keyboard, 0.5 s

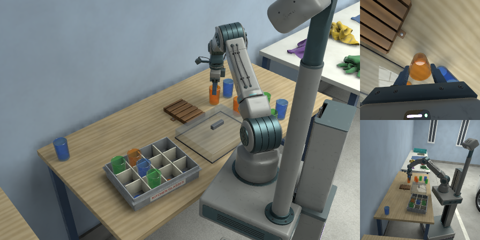R 162 989 1605, 0 100 0, 15 0 99, 55. Base. Camera 1076, -1 59 81, 100 1 0

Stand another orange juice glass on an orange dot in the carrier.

> a15 r99 s26 x8
